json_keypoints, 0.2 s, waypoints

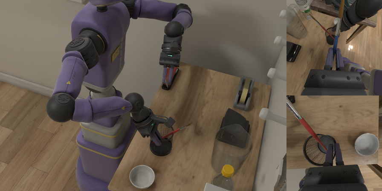R 355 -251 90, 50 0 -87, 0 -100 0, 6. L 322 -91 219, 16 -77 -62, -98 -20 -1, 8. Camera 534 -847 984, -25 63 -73, 93 38 1
{"right": {"points": [295.8, -250.7, 194.5, 355.3, -237.9, 90.3, 355.4, -263.9, 90.4]}, "left": {"points": [302.7, 1.0, 292.9, 308.4, -94.0, 218.5, 335.4, -88.5, 218.7]}}

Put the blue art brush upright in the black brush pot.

{"right": {"points": [295.0, -251.9, 194.5, 354.9, -239.4, 90.6, 355.0, -264.3, 90.6]}, "left": {"points": [314.2, -41.9, 264.0, 336.9, -157.3, 237.1, 360.6, -150.0, 237.1]}}
